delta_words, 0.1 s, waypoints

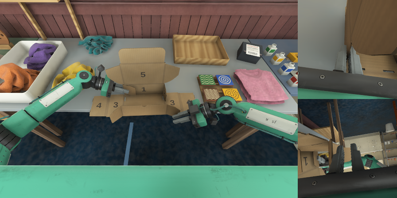R 122 548 284, -85 53 -2, 2 -1 -100, 14. L -117 545 451, 94 35 -3, -2 -2 -100, 5. Base. Head 0 54. Camera 1342, 0 81 59, 100 0 0

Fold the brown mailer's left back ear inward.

R right 1 down 1 near 1 ccw 1 L down 4 near 1 tipaway 0 close 5 B500500500 E502500
